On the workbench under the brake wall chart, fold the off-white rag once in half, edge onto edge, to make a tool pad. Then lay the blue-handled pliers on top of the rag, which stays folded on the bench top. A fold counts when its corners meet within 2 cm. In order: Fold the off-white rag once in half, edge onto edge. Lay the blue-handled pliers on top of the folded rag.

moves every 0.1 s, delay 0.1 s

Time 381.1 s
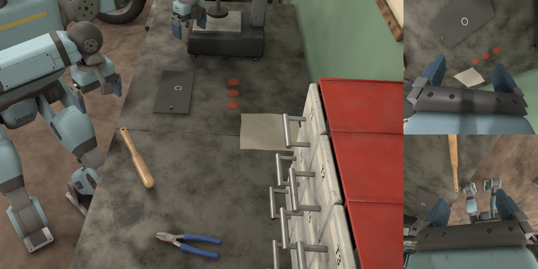C544 R434670458500600500424500435094e345639415 L490677562500600500576500565094e476665655

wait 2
L502501500500501500500
L504503499499502500500
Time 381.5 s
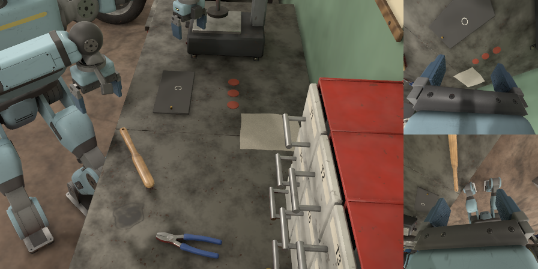C544 R434670458500600500424500435094e345639415 L491677562500600500576500565094e476665655

L506505498498503501500
L509506497498505501500
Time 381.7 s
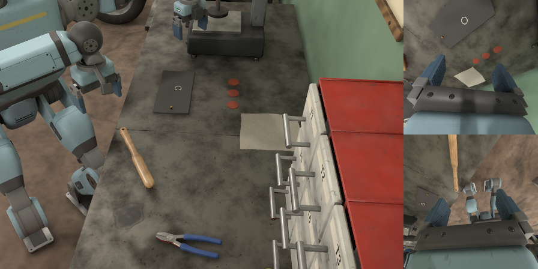C544 R434670458500600500424500435094e345639415 L492678561499600499578501563094e476666654

L512508496497507501500e502507498
L514510495496508501500e502515498
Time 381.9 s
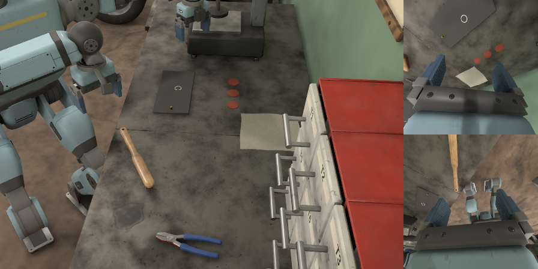C544 R434669458500600500424500435094e345638415 L494680560498600497581503559094e476667654

L516513493496509501500e503516497
L518515492496511500500e503514496
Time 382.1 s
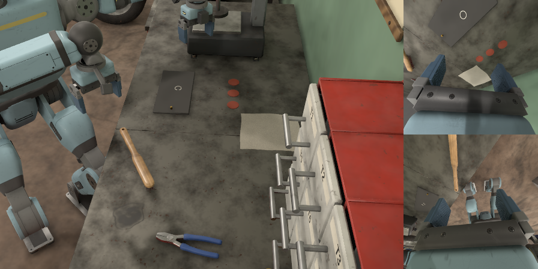C544 R434670458500600500424500435094e345639415 L498683559497600494585506553094e476671653

L519516490495513500500e504514493
L520519488495514499500e504515493
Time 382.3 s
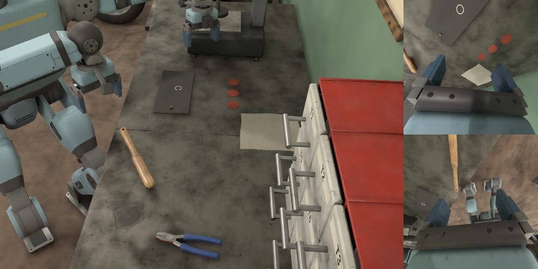C544 R434670458500600500424500435094e345639415 L502686557496599490589508544094e477674652

L522520486495515499500e506515489
L523522484496517498500e507513488
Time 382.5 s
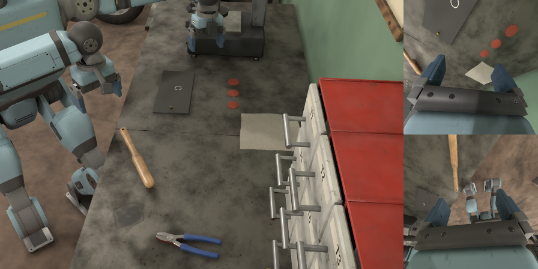C544 R434669458500600500424500435094e345638415 L507691554495599487594509533094e479677649

L523524480496519497500e508513486
L522524478496520496500e509515482
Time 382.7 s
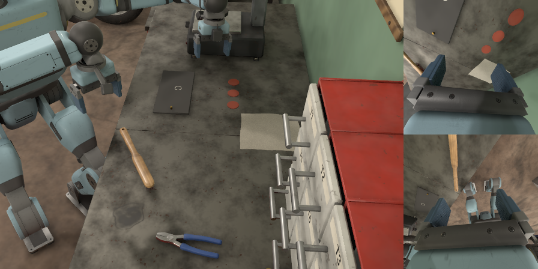C544 R434670458500600500424500435094e345639415 L512696550495599485598508519094e480680646

L522525476496521495500e509514481
L522525474497522494500e510509480
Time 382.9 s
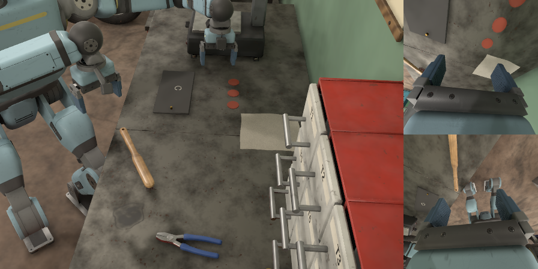C544 R434669458500600500424500435094e345638415 L517702544496598482600505503094e482684642

L521524472498523493500e511506478
L520523470499524492500e511506476
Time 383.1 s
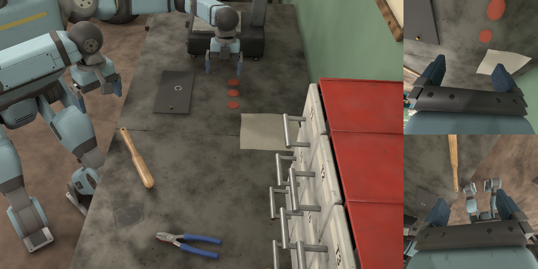C544 R434670458500600500424500435094e345639415 L521707538498598482599500485094e485685636

L520521469500525490500e512502473
L520519469501526489500e512498473
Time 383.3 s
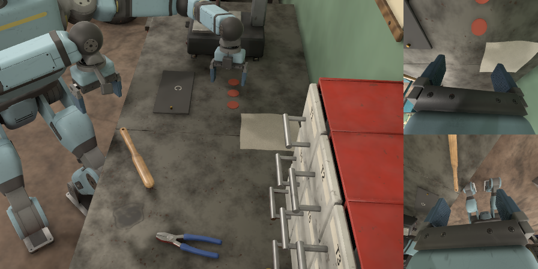C544 R434669458500600500424500435094e345638415 L526712531501598482594493466094e488686630

L520517470502526489500e511496474
L520514470503526488500e511493472
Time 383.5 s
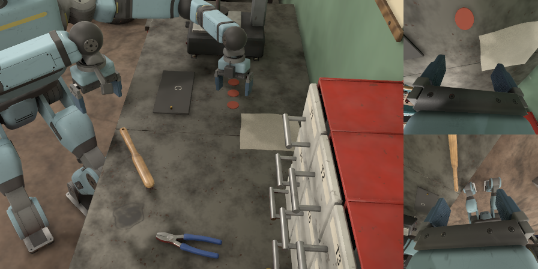C544 R434670458500600500424500435094e345639415 L530716525505598483584486448094e490685624

L520510472504526487500e511490471
L521507474506525487500e510488472
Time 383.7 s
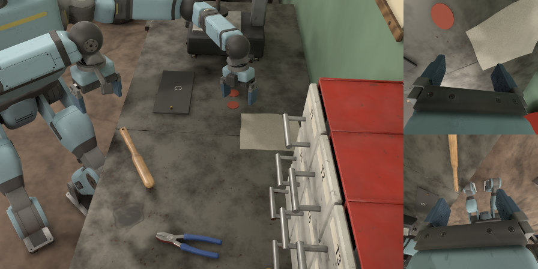C544 R434669458500600500424500435094e345638415 L535718518511598484571481432094e493683618

L521504476507524487500e509486473
L521500478507523487500e507484477
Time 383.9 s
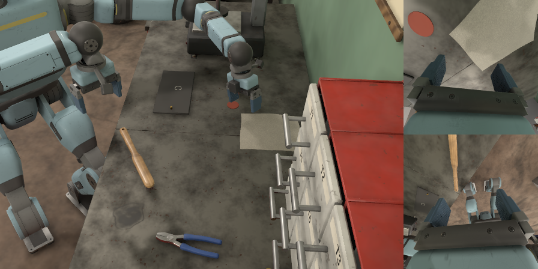C544 R434670458500600500424500435094e345639415 L539719513518598487555479419094e495680612

L521497481508522487500e506483478
L521495484508521487500e505483480
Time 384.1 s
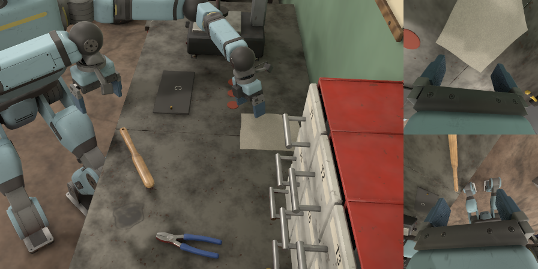C544 R434669458500600500424500435094e345638415 L544719508525596489538480410094e496677607

L521492486509519487500e504481482
L520491489509516488500e503482484
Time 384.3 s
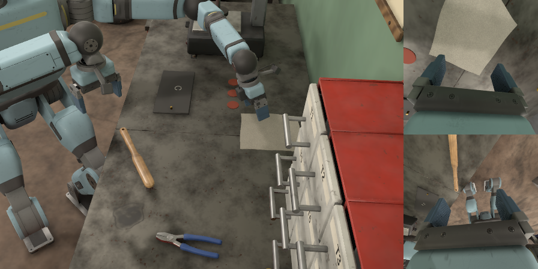C544 R434670458500600500424500435094e345639415 L549717505533594491522483404094e497672603

Re500500500 L518489491508515490500e502484486
L517489493508513491500e502485488
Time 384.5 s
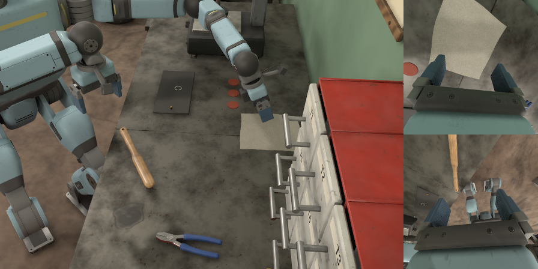C544 R434670458500600500424500435094e345638415 L553715503539592493510488401094e497669599

L514489495507511492500e501488489
L512490496506509493500e500488493
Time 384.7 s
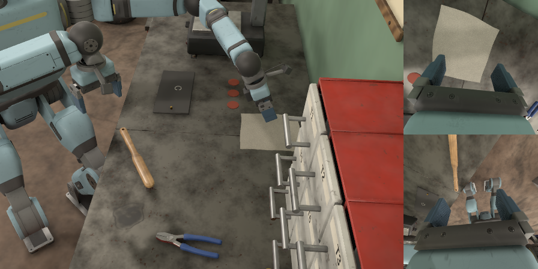C544 R434670458500600500424500435094e345639415 L556712502544589495500494400094e498666597

L510492497505506494500e500490494
L507494498504504496500e500494495
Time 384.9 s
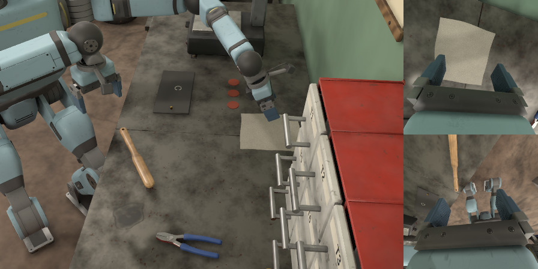C544 R434670458500600500424500435094e345639416 L558711501548587496495498400094e498664596

L504496499502503498500e500496498
hold
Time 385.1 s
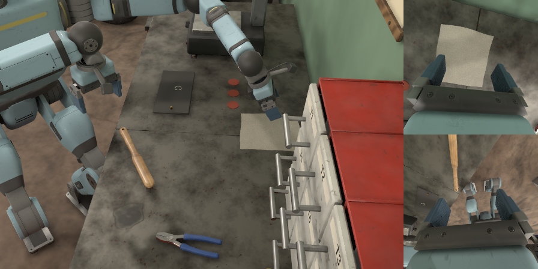C544 R434670458500600500424500435094e345639415 L559710501550587496492500400094e498663595

hold
hold
L499510495501500506466
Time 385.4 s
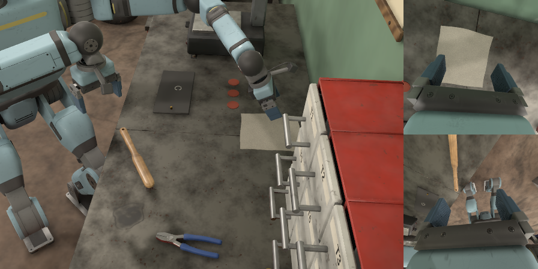C544 R434670458500600500424500435094e345638415 L559709501550587496492500400094e498663595

L498520489502500513500
L498525485502500516500
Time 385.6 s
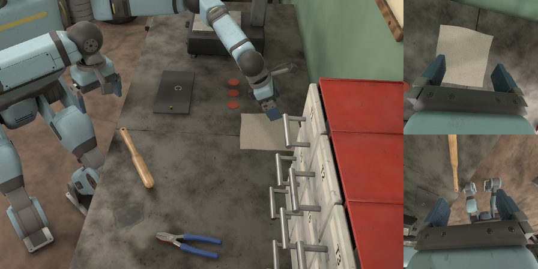C544 R434669458500600500424500435094e345638415 L559712500544590497492500400077e498664591

L499525485502500517500
L498524485502500517500
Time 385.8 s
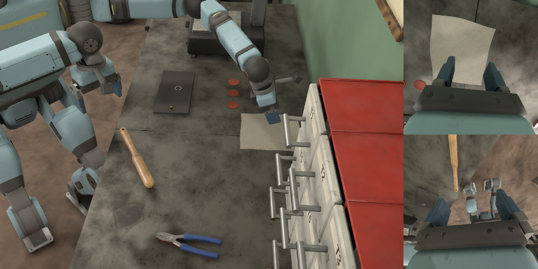C544 R434670458500600500424500435094e345639415 L559718496532595498492501400060e498667584

L497525486502500517500
L498524487502500517500
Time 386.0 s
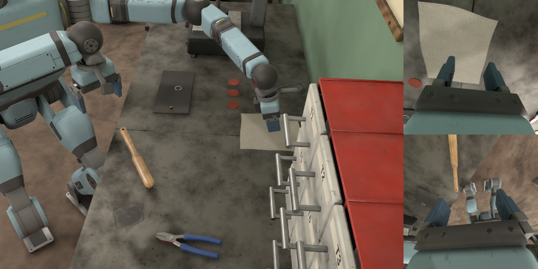C544 R434669458500600500424500435094e345638415 L558723493520598500492502400060e497670576

L498524489502500515500
L498524491501500510500
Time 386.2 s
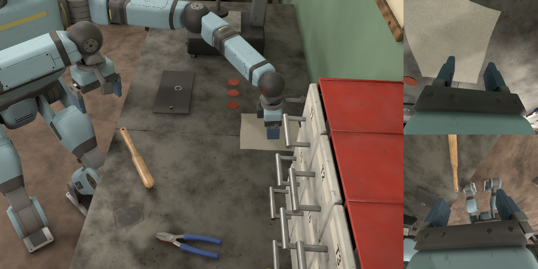C544 R434670458500600500424500435094e345638415 L558729490507600502492502400060e495673568

L499523494
L500518497500500501500
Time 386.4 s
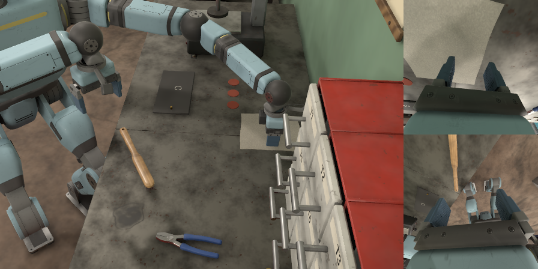C544 R434670458500600500424500435094e345638415 L557734488500600502492502400060e494676564

L500513499e499503494
L500509500
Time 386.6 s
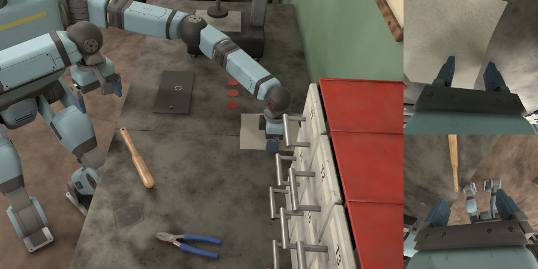C544 R434670458500600500424500435094e345638415 L557738488500600502491502400060e494677563

L500506500
L500504501
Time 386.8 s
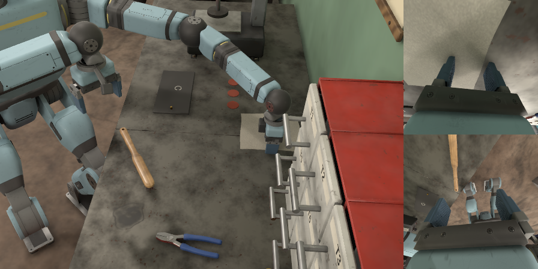C544 R434670458500600500424500435094e345638415 L557739488500600502492502400060e494678563

hold
hold
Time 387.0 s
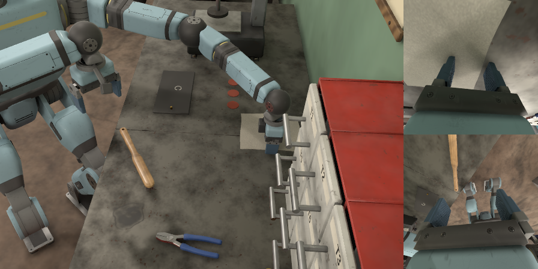C544 R434669458500600500424500435094e345638415 L557739488500600502492502400060e494678563

L500505501500500500493
hold
hold
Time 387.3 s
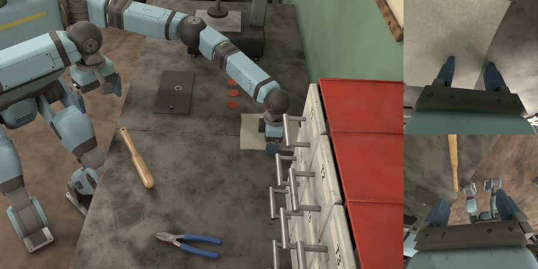C544 R433669458500600500424500435094e345638415 L557739488500600502492502400053e494678563

L500505500500500500493
hold
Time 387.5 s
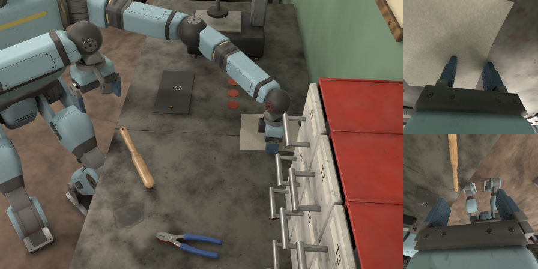C544 R433669458500600500424500435094e345638415 L557739488500600502492502400046e494678563

L500505499500500500493
hold
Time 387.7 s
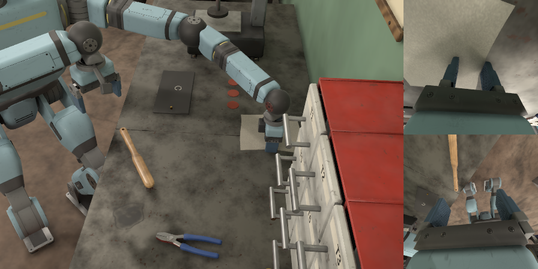C544 R433669458500600500424500435094e345638415 L557739488500600502492502400039e494678563

L500505500500500500493
hold
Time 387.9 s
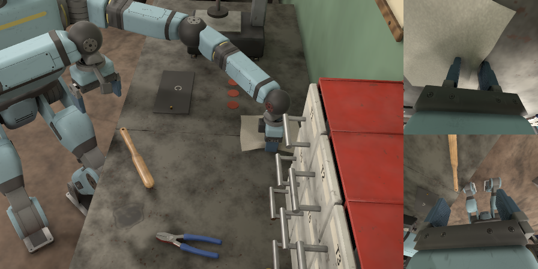C544 R433669458500600500424500435094e345638415 L557739488500600503492503400032e494678563

L500505500500500500493
hold
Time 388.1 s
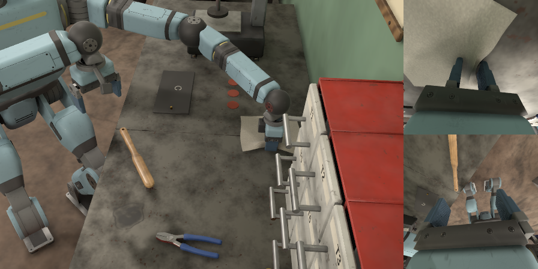C544 R433669458500600500424500435094e345638415 L557739488501600503492503400026e494678563

L500505499499500500493
hold
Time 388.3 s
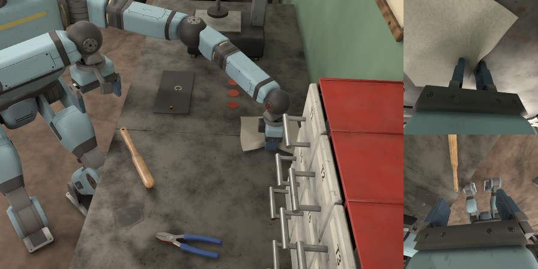C544 R433669458500600500424500435094e345638415 L557739488501600502491503400019e494678563

L501505500500500500493
hold
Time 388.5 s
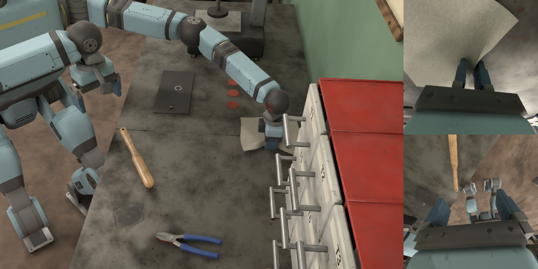C544 R433669459500600500424500435094e345638415 L557739488500600502491502400012e494678563

L500505500500500500496
hold
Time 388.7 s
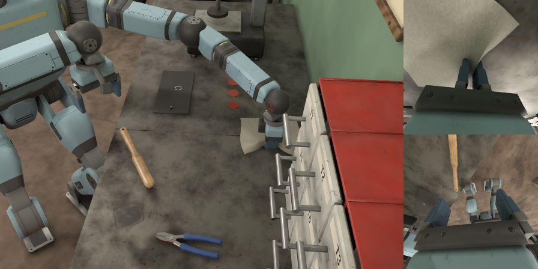C544 R433669458500600500424500435094e345638415 L557739488500600502491503400007e494678563

L500505500500500500497
hold
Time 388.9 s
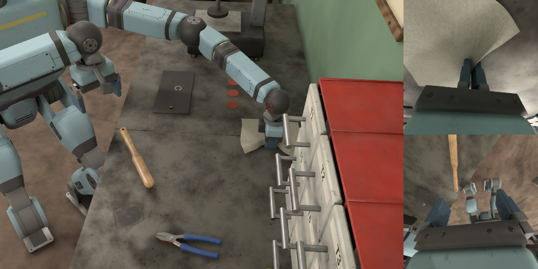C544 R434669458500600500424500435094e345638415 L557739488500600502491502400003e494678563

hold
hold
L500505500500500500497
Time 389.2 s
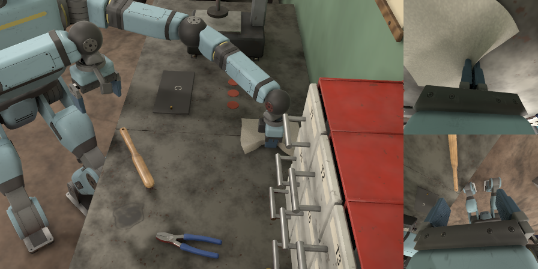C544 R433669458500600500424500435094e345638415 L557739488501600502491502400003e494678563

hold
hold
L501499502493500501504
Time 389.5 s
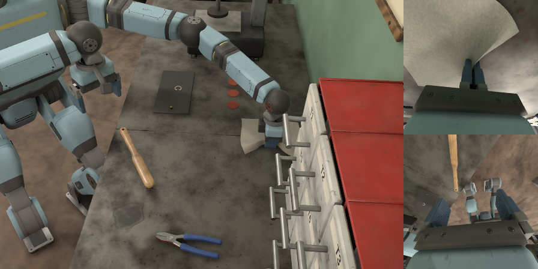C544 R433669458500600500424500435094e345638415 L557739488501600502491502400003e494678563

L501492503485501502500
L501485505481501502500
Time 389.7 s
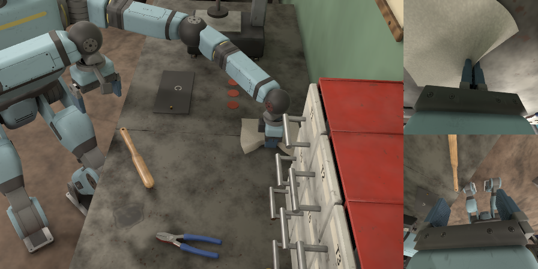C544 R434670458500600500424500435094e345639415 L557739488500600496491496400003e495678569

L500482505481502502500
L500483505481502502500
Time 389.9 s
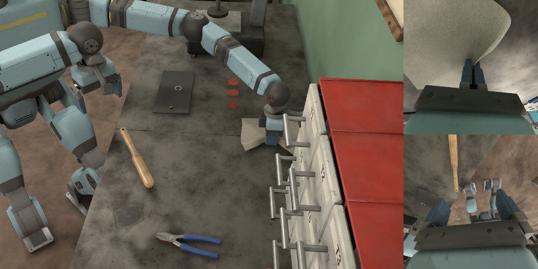C544 R434669458500600500424500435094e345638415 L557735489498598481490481402003e496678578

L501486505481501502500
L501488506481500502500
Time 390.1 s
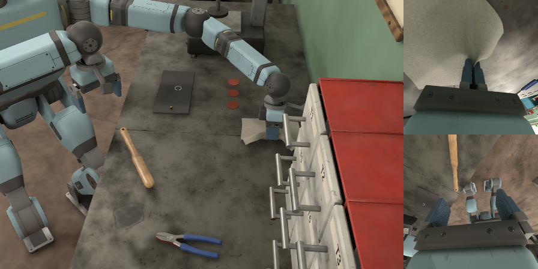C544 R434669458500600500424500435094e345638415 L557731490496595468489467406003e497679585

L501490506481500502500
L501491506480500502500e499508528
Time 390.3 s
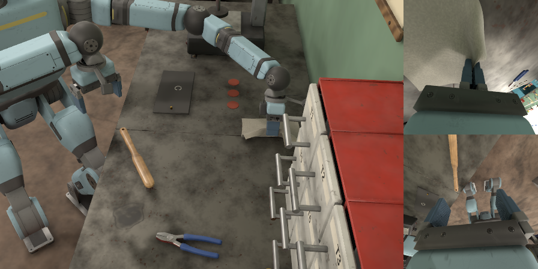C544 R434670458500600500424500435094e345638415 L558729492495589454490454412003e497681592

L501492506480500503500e497508527
L501492507481500503500
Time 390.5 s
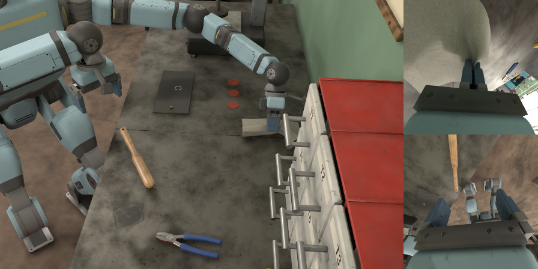C544 R434670458500600500424500435094e345639415 L558727493494581442491441419003e496683598

L501493508481500502500
L501496509481500502500
